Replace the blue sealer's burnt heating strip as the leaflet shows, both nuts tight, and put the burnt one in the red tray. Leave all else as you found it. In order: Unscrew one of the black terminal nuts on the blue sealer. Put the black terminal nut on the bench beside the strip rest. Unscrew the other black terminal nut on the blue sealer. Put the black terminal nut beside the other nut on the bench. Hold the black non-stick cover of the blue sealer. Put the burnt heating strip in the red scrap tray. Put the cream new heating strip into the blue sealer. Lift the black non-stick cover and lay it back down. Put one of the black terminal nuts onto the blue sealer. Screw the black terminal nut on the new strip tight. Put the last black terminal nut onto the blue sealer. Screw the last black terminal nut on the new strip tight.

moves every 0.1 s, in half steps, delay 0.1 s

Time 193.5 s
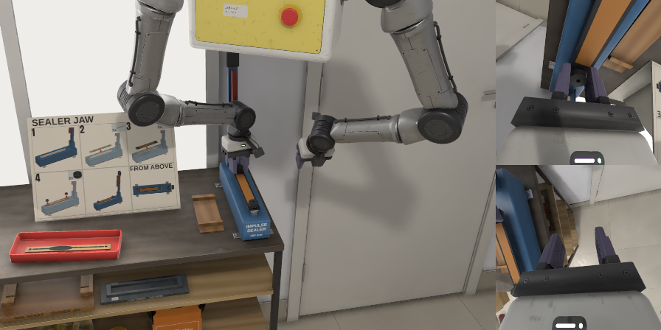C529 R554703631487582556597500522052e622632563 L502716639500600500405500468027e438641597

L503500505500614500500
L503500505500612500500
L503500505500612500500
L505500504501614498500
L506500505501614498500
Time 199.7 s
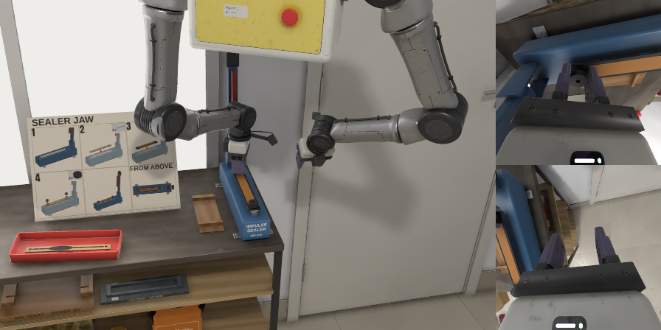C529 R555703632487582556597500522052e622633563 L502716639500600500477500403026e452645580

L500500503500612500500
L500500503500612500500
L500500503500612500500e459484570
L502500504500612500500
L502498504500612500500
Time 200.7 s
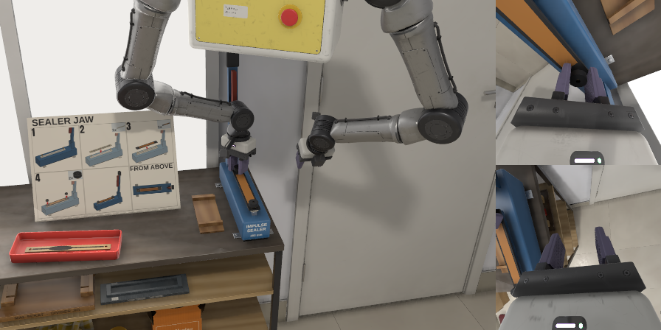C529 R554703632487582556597500522052e622633563 L502716639500600500423500563026e433637612

L505498504500612500500
L505498504500612500500
L504498501501612498500
L504498501501612498500
L504498501501588498500
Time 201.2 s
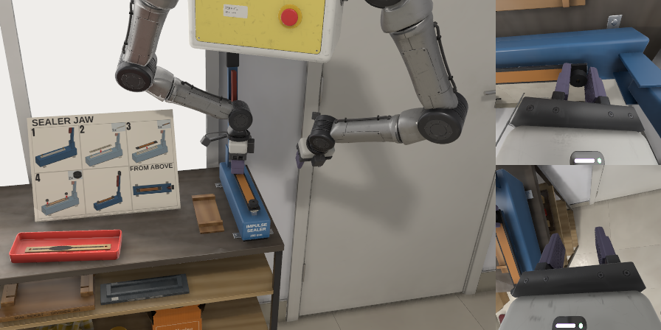C529 R554703632487581556597500522052e622633563 L502716639500600500512500599026e432630626

L504498501500546500500
hold
hold
hold
L503498500501500498510
hold
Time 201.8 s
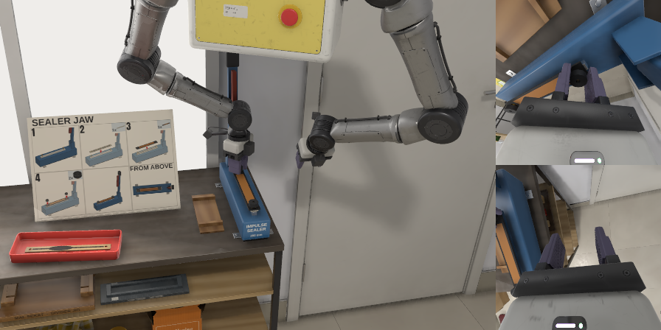C529 R554703632487582556597500522052e622633563 L502716640500600500551500586026e433627632

hold
L503498500500498500500
hold
hold
L500502500500476500500
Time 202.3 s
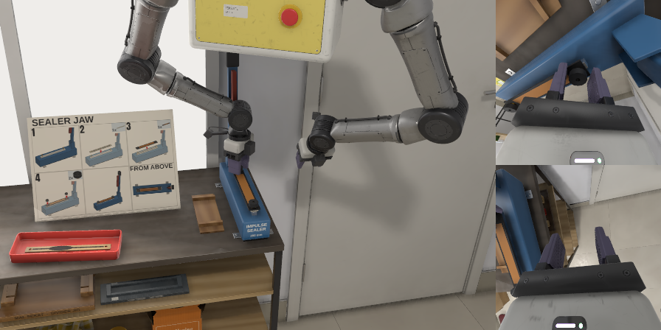C529 R555703632487582556597500522052e622633563 L502716640500600500550500586036e433627632

L500500500500434500500
L501500498500400500500e494520459
L501500498500388500500
L502500501502388501500
L500502500500388500500
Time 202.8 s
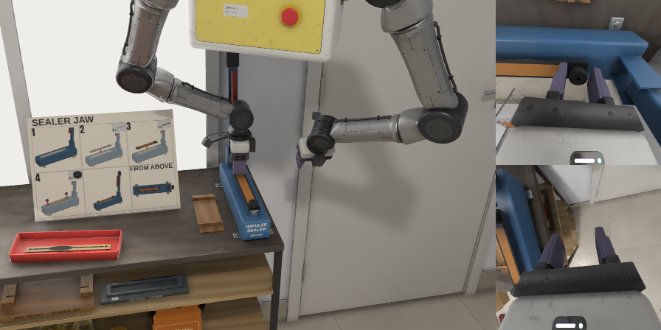C529 R555703632487582556597500522052e622632563 L502716640500600500482500598036e432631624

L498502499500388500500
L497500500500388500500
L500500500500388500500
L503500500500388500500e516522446
L501500498502388501500
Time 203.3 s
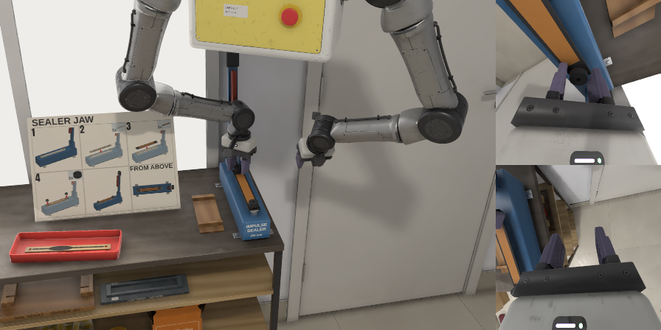C529 R555703632487582556597500522052e622632563 L502716640500600499407501536036e434638609

L500500500502388501500
L501500498500390500500
L500500500500390500500
L500500500500388500500e539514439
L500500500502388501500
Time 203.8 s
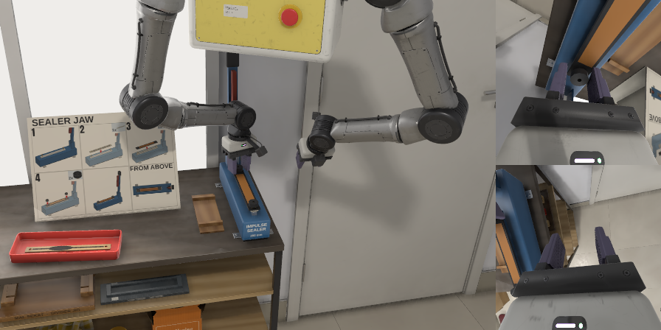C529 R555703632487582556597500522052e622633564 L502716640500600499419500441036e441643593

L500500500502388501500
L503500500500388500500e558508441
L503500500500388500500
L502500501502388501500
L500500500502388501500e570496451
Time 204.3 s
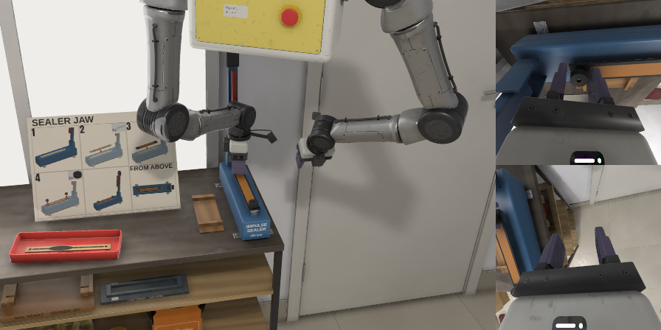C529 R555703632487582556597500522052e622633563 L502716640500600499508499400036e455645578

L500500500502388501500
L500498503500414500500
L503500500500456500500
hold
hold
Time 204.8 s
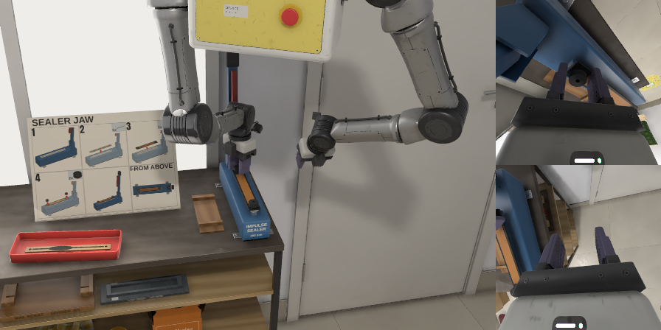C529 R555703632487582556597500522052e622633563 L502716640500600500571500429036e471644569

hold
hold
L500500500500500500480
hold
hold
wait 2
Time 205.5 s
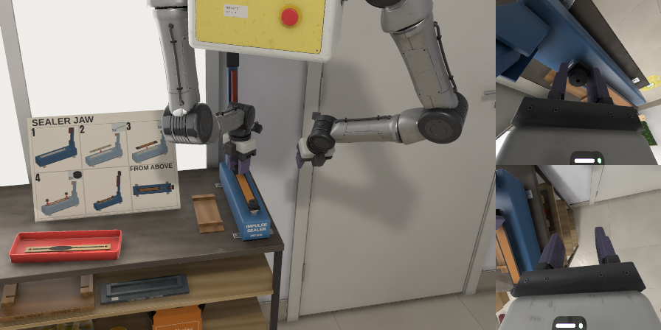C529 R555703632487582556597500522052e622633563 L502716640500600500571500429029e471644569

hold
L501498498500508500500
L501498498500546500500e462506515
L500498500500586500500
L500498500500608500500
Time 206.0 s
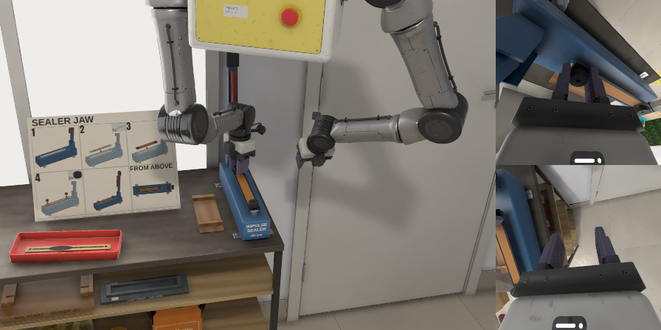C529 R555703632487582556597500522052e622633564 L502716640500600500554500416027e469644570

L500498500500612500500e424502549
L502498501500614500500
L502498501500614500500
L500498503500612500500e440492562
L500498503500612500500
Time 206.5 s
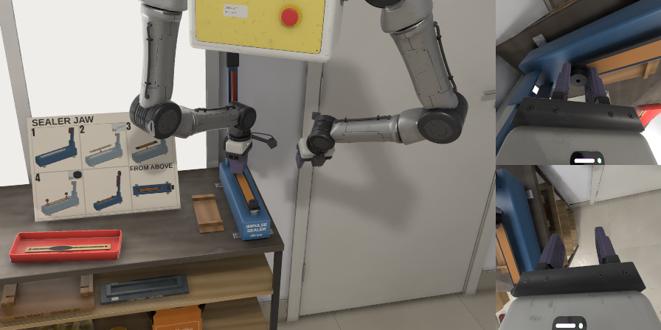C529 R554703632487582556597500522052e622632563 L502716639500600500458500409027e450645582

L500498503500612500500
L500498503500612500500
L502498504500612500500e462482569
L502498504500614500500
L502498504500612500500
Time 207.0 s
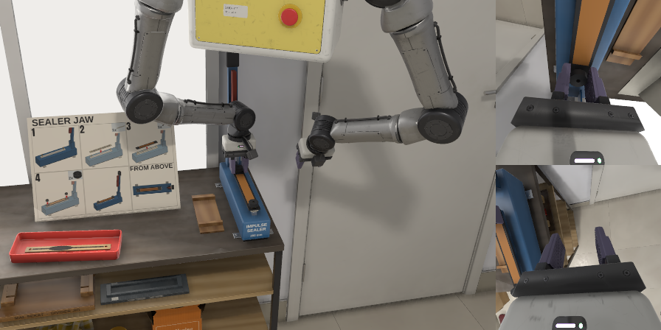C529 R554703631487582556597500522052e622632563 L502716639500600500401500487027e438641598

L502498504500612500500
L505498504500612500500
L505498504500614500500
L505498504500612500500e494474565
L505498504501612498500
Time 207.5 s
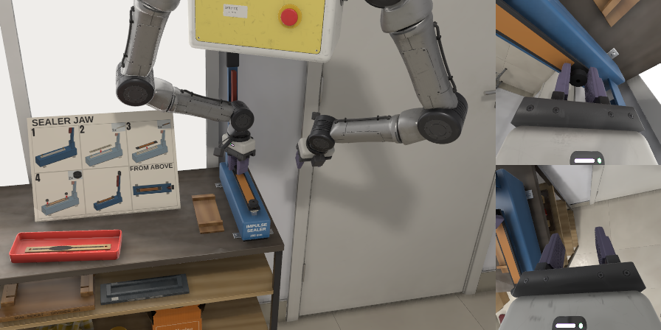C529 R554703632487582556597500522052e622633563 L502716639500600500437500578027e433636614

L506498502501612498500
L506498502500612500500
L506498502500614500500
L504498501500606500500
L504498501500568500500
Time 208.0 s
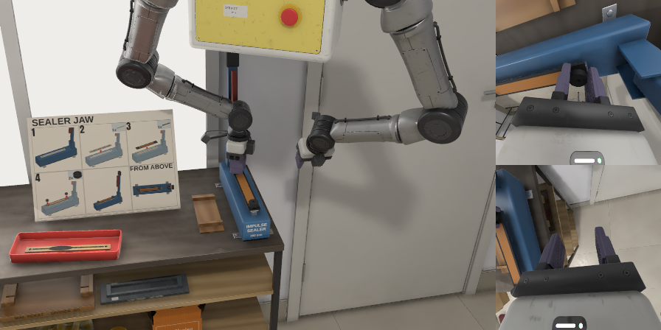C529 R554703632487582556597500522052e622633563 L502716640500600500532500595027e433629628

hold
L506498499500504500500
hold
L504498501500500500510
L504498501500500500509
hold
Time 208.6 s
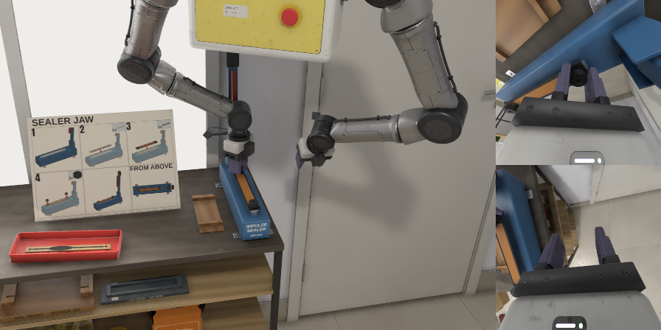C529 R554703632487582556597500522052e622633563 L502716640500600500551500586027e433627632

hold
L503498500500498500500
L500500500
L500500500500492500500
L500500500500450500500
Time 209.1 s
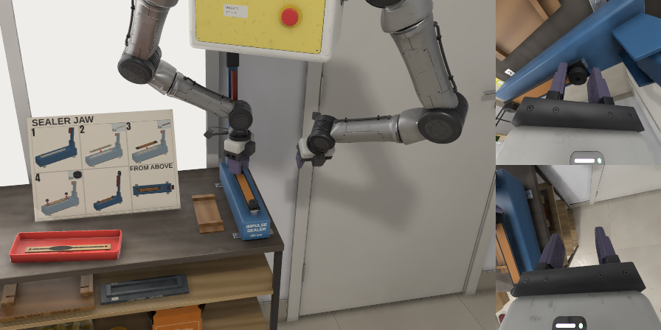C529 R555703632487582556597500522052e622633563 L502716640500600500550500587036e433627632

L500500500500406500500e493520464
L500502497500382500500
L500500500500376500500
L500500500500376500500
L500500500500376500500
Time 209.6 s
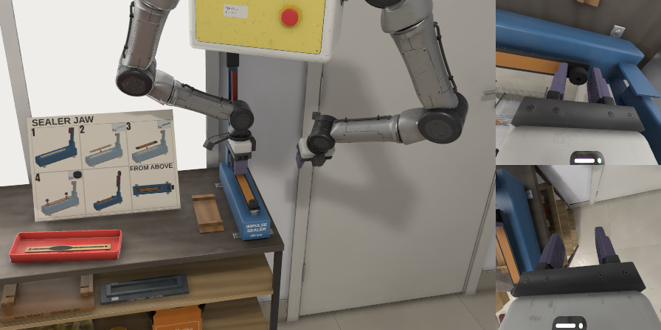C529 R555703632487582556597500522052e622633564 L502716640500600500464500593036e432632622

L500500500500376500500
L500500500500378500500e514524439
L501500498502378501500
L501500498502378501500
L501500498500376500500
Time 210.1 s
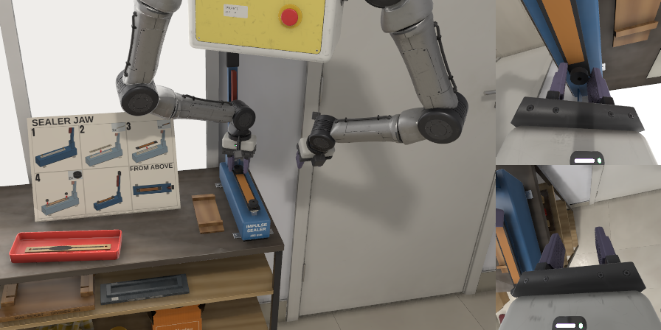C529 R555703632487582556597500522052e622633564 L502716640500600500400500510036e435639605

L500500500501376498500e534518432
L500500500502376501500
L500500500502378501500
L503502500500378500500e556514434
L502500501500378500500
